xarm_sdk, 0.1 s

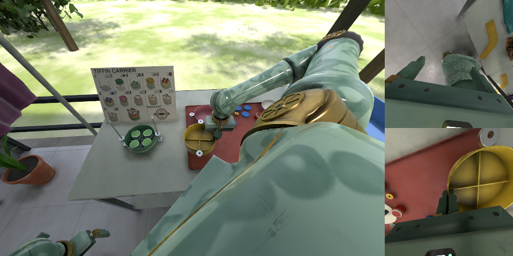R 244 -384 895, -1 0 -100, 76 65 -1, 3. L 343 218 769, 0 0 -100, 0 -100 0, 110. Base. Head -50 52. Camera 109 -58 1385, 40 -47 -78, -76 -65 0
right.set_servo_cartesian([243.7, -384.2, 895.4, -179.4, -0.2, 130.2])
right.set_gripper_position(22)
left.set_servo_cartesian([342.8, 217.7, 769.2, -180.0, 0.0, 0.0])
left.set_gripper_position(850)
base.move(0.0, 0.0, 0.0)
head.move(-49.6, 51.5)

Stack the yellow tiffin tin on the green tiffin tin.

right.set_servo_cartesian([269.2, -359.4, 934.5, -180.0, -0.2, 121.1])
right.set_gripper_position(0)
left.set_servo_cartesian([342.9, 217.8, 769.1, -180.0, 0.0, 0.0])
